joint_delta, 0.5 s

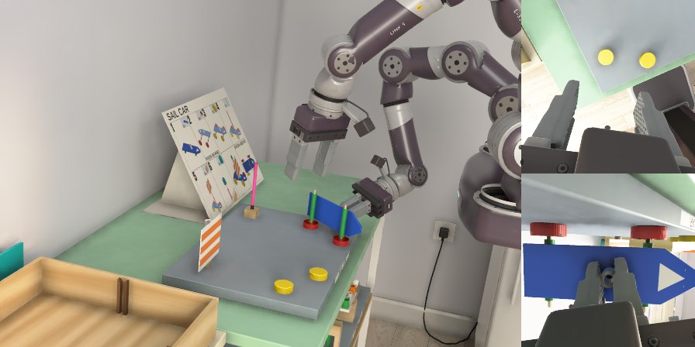R joints 20 60 30 113 -62 -77 146, 408 -110 75, 61 70 -37, -79 58 -21, 15. L joints 13 -2 32 102 15 38 -58, 425 236 278, 20 -12 -97, -56 -83 -2, 58. Torso joints 755. Base. Camera 153 1425 642, 28 -91 -30, -95 -31 9

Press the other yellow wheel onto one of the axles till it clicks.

R500506501494502501498485 L469559602523587266622500
